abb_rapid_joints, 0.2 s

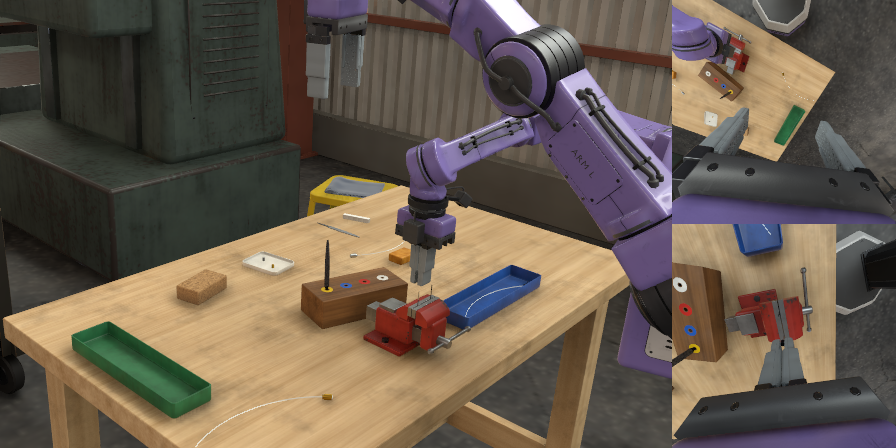R joints 98 35 77 102 -56 -97 20, 488 -103 977, 0 -1 -100, -96 27 0, 5. L joints 139 -6 22 29 46 -143 73, 569 121 1348, 0 0 -100, 0 100 0, 94. Torso joints 797. Base. Camera 94 1106 1559, 40 -84 -36, -90 -44 5
T_ROB_R: MoveAbsJ [97.8,35.1,76.8,101.5,-56.4,-96.6,20.4], vmax, fine, tool0;
T_ROB_R: g_MoveTo 5.0;
T_ROB_L: MoveAbsJ [139.5,-6.2,21.6,29.2,46.4,-143.2,73.3], vmax, fine, tool0;
T_ROB_L: g_MoveTo 94.0;
Set_torso [797.1];
Set_base [0.0,0.0,0.0];

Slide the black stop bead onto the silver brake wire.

T_ROB_R: MoveAbsJ [97.8,33.6,76.9,100.4,-56.3,-96.3,20.6], vmax, fine, tool0;
T_ROB_R: g_MoveTo 0.0;
T_ROB_L: MoveAbsJ [139.5,-6.3,21.6,29.1,46.4,-143.3,73.4], vmax, fine, tool0;
